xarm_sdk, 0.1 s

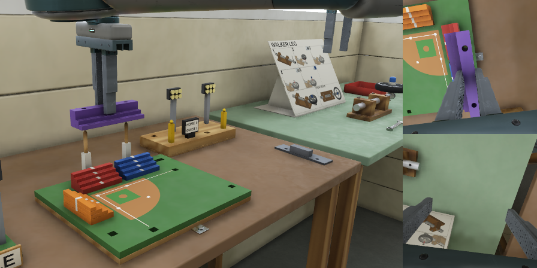R 472 -500 266, 0 0 -100, 0 100 0, 128. L 636 294 170, 0 0 -100, 100 -9 0, 19. Base. Camera -19 803 367, 59 -75 -29, -78 -63 4
right.set_servo_cartesian([471.7, -500.3, 266.4, 179.9, -0.1, -180.0])
right.set_gripper_position(850)
left.set_servo_cartesian([636.5, 293.9, 170.1, -179.8, 0.0, 85.1])
left.set_gripper_position(127)
base.move(0.0, 0.0, 0.0)

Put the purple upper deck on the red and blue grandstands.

right.set_servo_cartesian([471.9, -500.6, 266.2, 180.0, 0.0, -180.0])
left.set_servo_cartesian([636.6, 293.8, 169.2, -179.7, 0.0, 85.0])
left.set_gripper_position(0)
